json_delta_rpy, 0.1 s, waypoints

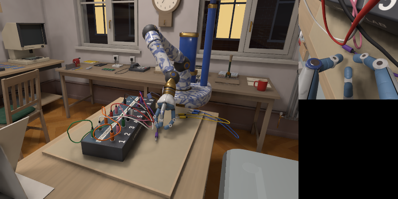R 643 32 48, 72 2 -69, -69 -2 -72, 24, tips 0 -21 147, 17 10 147, -17 10 146. Base. Camera 1405 236 478, -88 -31 -36, -33 94 1

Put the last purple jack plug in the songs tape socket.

{"arm": {"position": {"x": 17.5, "y": -4.4, "z": 0.0}, "rotation": {"roll": 0.5, "pitch": 0.1, "yaw": 0.0}, "thumb": {"thumb_x": 0.0, "thumb_y": 0.0, "thumb_z": 0.4}, "index": {"index_x": 0.3, "index_y": 0.2, "index_z": 0.1}, "middle": {"middle_x": -0.2, "middle_y": 0.2, "middle_z": 0.1}}, "base": {"forward": 0.3, "left": 0.2, "turn_left": 0.0}}
